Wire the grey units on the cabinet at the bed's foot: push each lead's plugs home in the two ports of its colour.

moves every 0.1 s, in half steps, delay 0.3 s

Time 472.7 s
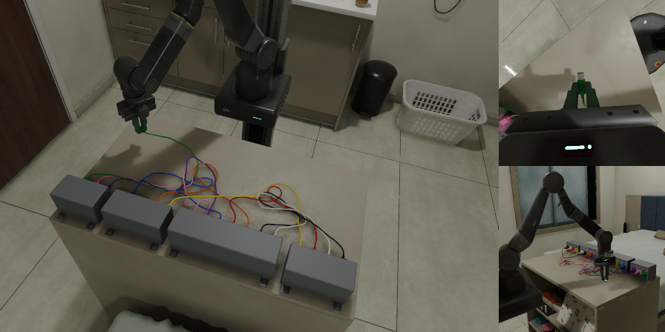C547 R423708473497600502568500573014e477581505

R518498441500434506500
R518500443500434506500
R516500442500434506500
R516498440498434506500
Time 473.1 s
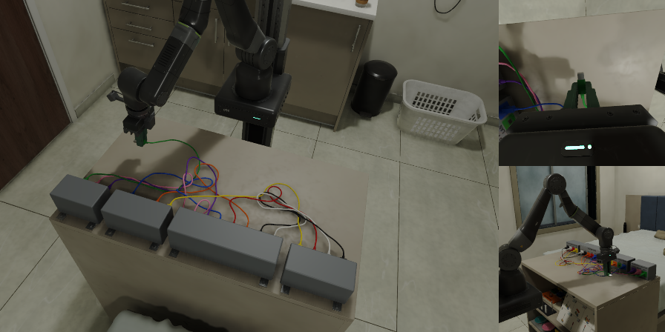C547 R426708458492600502523500597014e481583498

R516498440496434505500
R516498440496436505500
R519500439496436505500
R518498434496434505500
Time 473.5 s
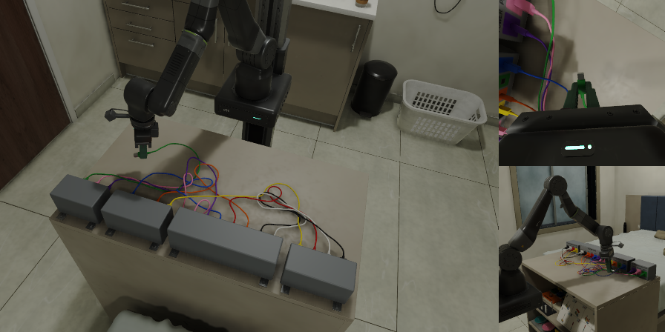C547 R430708445487599497472500596014e484585493

R520498429495434505500
R521506423493436504500
R521514423493440502500
R515524438496458501500
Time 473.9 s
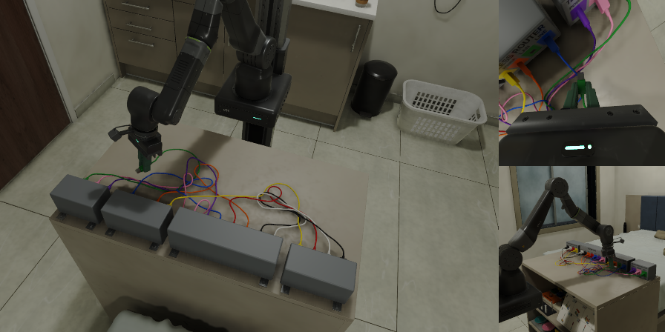C547 R434708430487598488429500570014e486587488

R507530458498476501500
R502524478
R502514492
R501504498
